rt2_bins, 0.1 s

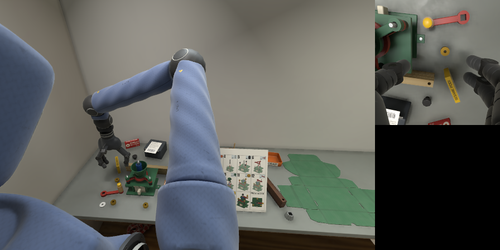R 628 272 145, 1 0 -100, -16 99 0, 89, tips 0 -56 177, 15 56 178, -15 56 178. Base. Camera 10 -239 798, 84 16 -51, 19 -98 -1

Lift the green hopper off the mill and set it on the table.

0 128 118 144 128 128 126 105 128 128 128 128 128 128 128 128 128 128 128 128
